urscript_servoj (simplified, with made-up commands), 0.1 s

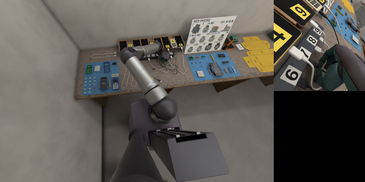R joints -25 86 -63 77 43 41 63, 601 -209 15, 0 0 -100, 0 -100 0, 0, tips 18 37 107, 19 51 109, 6 43 74, -10 40 66, -21 39 59. Torso joints 734. Base. Camera -1 147 793, 36 -5 -93, -13 -99 0
servoj([-0.4286, 1.5058, -1.1019, 1.3505, 0.7554, 0.7099, 1.1042])
rq_move(255)
set_thumb([0.018, 0.037, 0.107])
set_index([0.019, 0.051, 0.109])
set_middle([0.006, 0.043, 0.074])
set_ring([-0.010, 0.040, 0.066])
set_little([-0.021, 0.039, 0.059])
set_torso([0.734])
set_base([0.000, 0.000, 0.0000])

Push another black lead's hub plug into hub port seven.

servoj([-0.4232, 1.5102, -1.1081, 1.3263, 0.7500, 0.7264, 1.1152])
set_thumb([0.018, 0.043, 0.106])
set_index([0.020, 0.047, 0.106])
